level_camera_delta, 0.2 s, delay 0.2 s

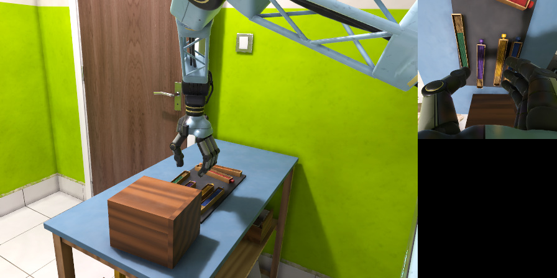R -33 414 936, 0 100 0, 90 0 -44, 72, tips 0 -49 176, 30 46 178, 0 46 178, -30 46 178. Camera 1315, 2 32 95, 100 -5 0

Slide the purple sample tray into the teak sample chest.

R500527500500500500499t500500500i500501500m500501500r500501500
